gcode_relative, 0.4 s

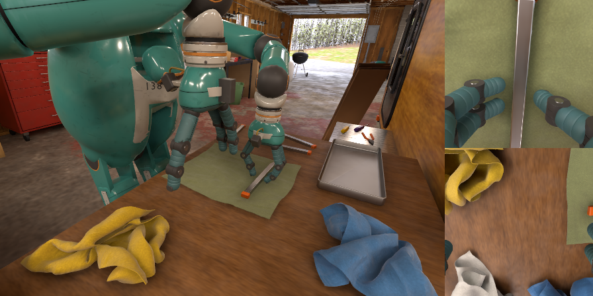R 453 -229 959, 0 0 -100, 0 100 0, 126, tips 0 -75 146, 12 74 147, -12 74 147. L 462 10 823, 0 0 -100, -100 -3 0, 27, tips 0 23 145, 12 -21 146, -12 -21 146. Base. Camera 655 -511 1138, -47 78 -41, 85 53 3

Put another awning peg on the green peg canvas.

T2 G91 G1 X0.0 Y2.1 Z18.3 A0.0 B-0.5 C1.0 S29.8
T2 M100 (index) 0.0 -1.5 0.0
T2 M100 (middle) 0.0 -1.6 0.0
